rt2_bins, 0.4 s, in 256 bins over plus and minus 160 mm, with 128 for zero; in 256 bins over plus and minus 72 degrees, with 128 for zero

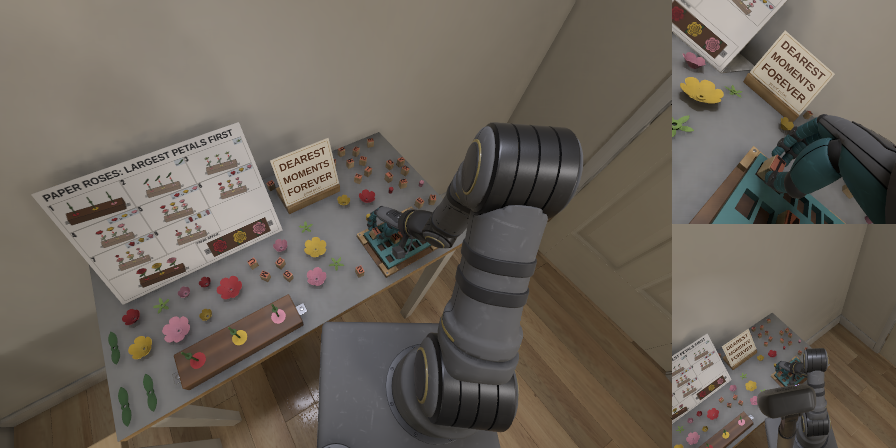R 430 61 53, 6 22 -97, 84 52 17, 15, tips 12 25 104, 20 53 105, 5 53 105. Base. Head 1 57. Camera 9 160 737, 54 1 -84, 1 -100 0

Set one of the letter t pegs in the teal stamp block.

0 129 130 126 114 131 128 254 128 128 128 128 128 128 128 128 128 128 128 128 128 128
